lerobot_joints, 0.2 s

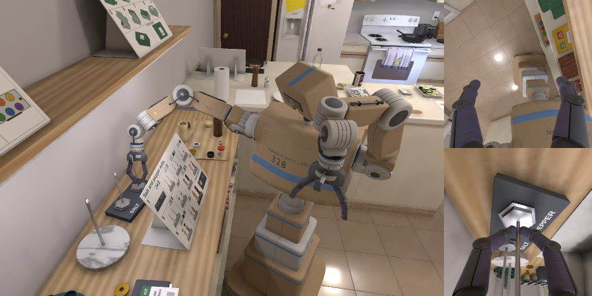R joints -32 121 -17 71 -10 46 -2, 398 -630 65, 35 20 -91, -49 87 1, 2, tips 0 -9 146, 0 9 146. L joints 159 -4 -141 73 -72 79 -124, 378 157 341, 0 0 -100, 0 -100 0, 126, tips 0 75 146, 0 -74 147. Torso joints 463. Base. Camera 984 223 902, -69 -45 -56, -55 84 1
{"right_j1.pos": -31.8, "right_j2.pos": 121.2, "right_j3.pos": -17.5, "right_j4.pos": 71.0, "right_j5.pos": -9.9, "right_j6.pos": 46.4, "right_j7.pos": -1.9, "right_grip.pos": 1, "right_thumb_x.pos": 0.0, "right_thumb_y.pos": -9.3, "right_thumb_z.pos": 146.0, "right_index_x.pos": 0.0, "right_index_y.pos": 9.0, "right_index_z.pos": 146.1, "left_j1.pos": 159.4, "left_j2.pos": -4.4, "left_j3.pos": -141.4, "left_j4.pos": 73.1, "left_j5.pos": -72.0, "left_j6.pos": 79.0, "left_j7.pos": -124.1, "left_grip.pos": 100, "left_thumb_x.pos": 0.0, "left_thumb_y.pos": 74.6, "left_thumb_z.pos": 146.0, "left_index_x.pos": 0.0, "left_index_y.pos": -74.1, "left_index_z.pos": 146.5, "t1.pos": 462.7, "forward.pos": 0.0, "left.pos": 0.0, "turn_left.pos": 0.0}

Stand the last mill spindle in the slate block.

{"right_j1.pos": -32.0, "right_j2.pos": 121.1, "right_j3.pos": -17.4, "right_j4.pos": 71.0, "right_j5.pos": -9.9, "right_j6.pos": 46.3, "right_j7.pos": -1.8, "right_grip.pos": 0, "right_thumb_x.pos": 0.0, "right_thumb_y.pos": -5.3, "right_thumb_z.pos": 144.0, "right_index_x.pos": 0.0, "right_index_y.pos": 3.0, "right_index_z.pos": 143.6, "left_j1.pos": 159.4, "left_j2.pos": -4.5, "left_j3.pos": -141.5, "left_j4.pos": 73.0, "left_j5.pos": -72.0, "left_j6.pos": 79.1, "left_j7.pos": -124.1, "left_grip.pos": 100, "left_thumb_x.pos": 0.0, "left_thumb_y.pos": 74.5, "left_thumb_z.pos": 146.0, "left_index_x.pos": 0.0, "left_index_y.pos": -74.1, "left_index_z.pos": 146.5, "t1.pos": 462.7, "forward.pos": 0.0, "left.pos": 0.0, "turn_left.pos": 0.0}
